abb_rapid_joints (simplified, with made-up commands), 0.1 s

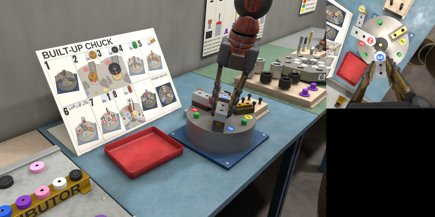R joints -37 -1 37 111 -5 24 -91, 408 271 151, 14 6 -99, -73 -67 -14, 32. Torso joints 204. Camera -93 780 507, 75 -47 -47, -53 -85 1
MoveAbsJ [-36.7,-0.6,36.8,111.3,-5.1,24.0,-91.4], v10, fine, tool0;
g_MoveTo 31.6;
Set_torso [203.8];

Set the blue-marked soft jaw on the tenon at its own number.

MoveAbsJ [-36.7,-0.6,37.1,111.5,-5.5,23.4,-90.6], v20, fine, tool0;
g_MoveTo 21.8;
